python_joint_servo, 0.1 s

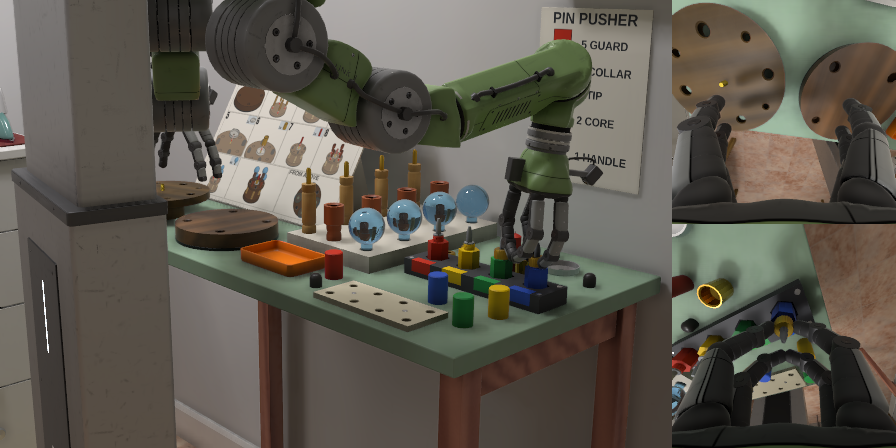R joints -4 -17 67 52 129 140 -127, 450 -159 71, -15 3 -99, -21 -98 0, 17, tips 18 -16 146, 18 17 147, -18 7 143, -18 -4 143. L joints 69 -33 62 84 62 -151 103, 196 494 109, 0 0 -100, 34 -94 0, 126, tips 18 74 147, 18 -74 147, -18 -74 147, -18 74 147. Torso joints 755. Base. Camera -422 -1125 448, 49 84 -25, 86 -50 0
right.servo_j([-0.074, -0.302, 1.161, 0.900, 2.243, 2.447, -2.216])
right.gripper.move(0.017)
right.move_thumb(0.018, -0.016, 0.146)
right.move_index(0.018, 0.017, 0.147)
right.move_middle(-0.018, 0.007, 0.143)
right.move_ring(-0.018, -0.004, 0.143)
left.servo_j([1.201, -0.569, 1.081, 1.474, 1.086, -2.627, 1.806])
left.gripper.move(0.126)
left.move_thumb(0.018, 0.074, 0.147)
left.move_index(0.018, -0.074, 0.147)
left.move_middle(-0.018, -0.074, 0.147)
left.move_ring(-0.018, 0.074, 0.147)
torso.move(0.755)
base.move(0.000, 0.000, 0.000)

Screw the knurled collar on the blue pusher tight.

right.servo_j([-0.052, -0.277, 1.046, 1.034, 2.289, 2.469, -1.755])
right.gripper.move(0.002)
right.move_thumb(0.018, 0.001, 0.139)
right.move_index(0.018, -0.007, 0.136)
right.move_middle(-0.018, -0.007, 0.136)
right.move_ring(-0.018, 0.010, 0.136)
